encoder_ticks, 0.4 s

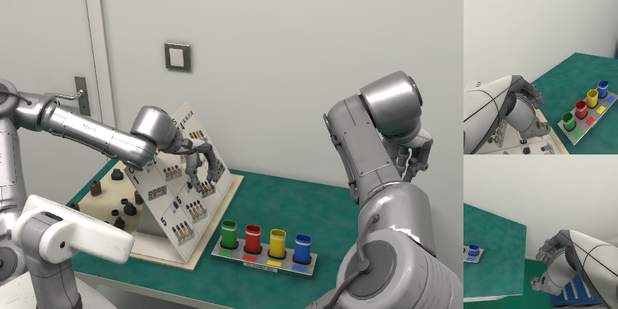R joints 149 70 -119 100 112 -67 49, 624 -249 411, 0 0 -100, 100 0 0, 39, tips 14 23 134, 25 78 135, 6 78 135, -11 43 72. L joints 127 84 -114 133 74 -55 95, 592 229 213, 7 -22 -97, -98 -19 -3, 37, tips 14 -24 134, 26 -77 135, 7 -78 135, -11 -44 71. Torso joints 553. Base. Camera -204 -595 959, 64 59 -50, 68 -73 0
3749,2842,692,3181,3320,1283,2611,39,14,23,134,25,78,135,6,78,135,-11,43,72,3494,3002,752,3558,2894,1421,3133,37,14,-24,134,26,-77,135,7,-78,135,-11,-44,71,553,0,0,2048

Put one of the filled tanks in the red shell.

3748,2841,692,3181,3319,1283,2611,39,14,23,134,25,78,135,6,78,135,-11,43,72,3573,3132,808,3497,3161,1379,2707,37,14,-24,134,26,-77,135,7,-78,135,-11,-44,70,553,0,0,2048
